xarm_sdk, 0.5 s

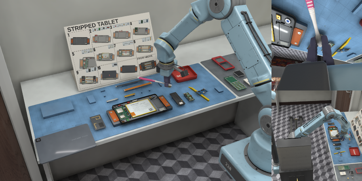R 185 -508 65, -4 5 -100, -77 -64 0, 10. Base. Camera 740 480 877, -30 -74 -60, -92 39 -2
arm.set_servo_cartesian([185.3, -508.5, 64.9, -179.8, 3.7, -50.3])
arm.set_gripper_position(120)
base.move(0.0, 0.0, 0.0)

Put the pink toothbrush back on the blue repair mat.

arm.set_servo_cartesian([148.0, -552.1, 53.2, -179.6, 3.8, -15.6])
arm.set_gripper_position(0)
base.move(-0.1, 0.0, 0.0)
